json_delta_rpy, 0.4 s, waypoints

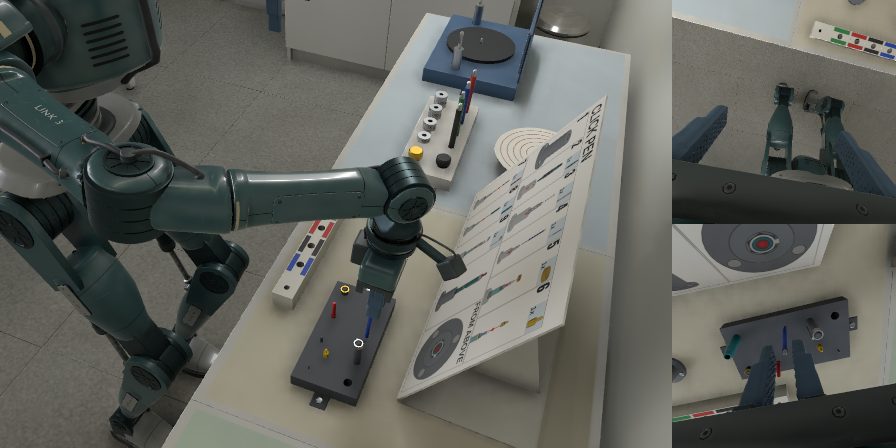R 584 -170 115, -5 -4 -100, 0 -100 4, 18. L 305 178 337, 0 0 -100, 0 -100 0, 110. Base. Camera 696 -703 803, -22 67 -70, 94 35 4

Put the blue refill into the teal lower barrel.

{"right": {"position": {"x": -0.8, "y": -0.5, "z": -18.5}}}
